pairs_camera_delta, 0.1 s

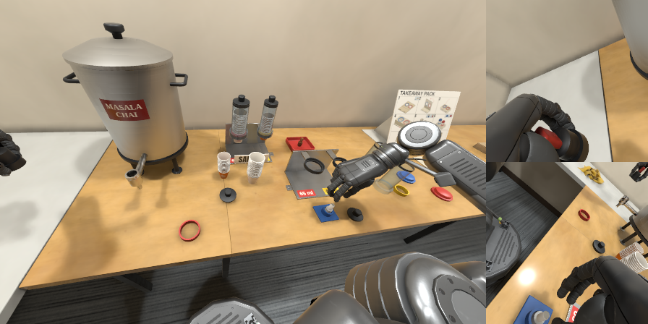R 299 101 493, -9 71 70, -98 6 -20, 24, tips 15 27 124, 24 66 126, 6 67 126, -10 40 66, -22 39 60. L -503 -1 344, -10 71 70, 57 61 -55, 36, tips 14 -20 125, 23 -71 125, 6 -71 125, -10 -43 56, -22 -41 51. Head -32 36. Camera 498, 9 -71 -70

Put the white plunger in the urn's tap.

R: position x=-1 y=+8 z=+8 rotation rx=-0.1 ry=-0.7 rz=-0.3 grip=-1 thumb thumb_x=+0 thumb_y=+0 thumb_z=+0 index index_x=+0 index_y=+0 index_z=+0 middle middle_x=+0 middle_y=+0 middle_z=+0 ring ring_x=+0 ring_y=+0 ring_z=+0 little little_x=+0 little_y=+0 little_z=+0 | L: position x=+0 y=+0 z=+0 rotation rx=+0.0 ry=+0.1 rz=-0.1 grip=-15 thumb thumb_x=+2 thumb_y=-18 thumb_z=-3 index index_x=-1 index_y=+10 index_z=-2 middle middle_x=+1 middle_y=+8 middle_z=-2 ring ring_x=+0 ring_y=+0 ring_z=+0 little little_x=+1 little_y=+0 little_z=+0
